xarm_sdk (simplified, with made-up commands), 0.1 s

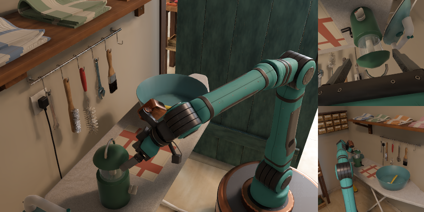R 786 131 1091, 61 -34 -72, 56 82 9, 102. Camera 941 858 1786, -27 -78 -57, -95 32 0
arm.set_servo_cartesian([786.0, 131.2, 1090.9, 173.0, 43.6, 140.7])
arm.set_gripper_position(786)

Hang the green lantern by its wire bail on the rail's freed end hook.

arm.set_servo_cartesian([808.4, 118.4, 1134.4, 179.7, 43.6, 145.3])
